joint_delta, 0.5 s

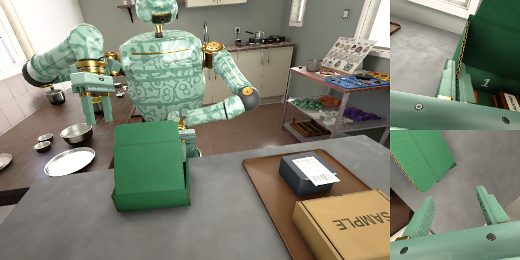R joints 105 34 -73 102 121 -123 31, 550 -143 282, 37 1 -93, 90 -22 36, 62. L joints 77 23 -106 114 23 -123 149, 545 69 118, 99 6 -14, 7 -100 5, 2. Torso joints 287. Base. Camera 1055 114 509, -87 1 -50, 5 100 -7

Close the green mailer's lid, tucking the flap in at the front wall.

R498253491249501475387500 L499498501497501500500501 B500500500
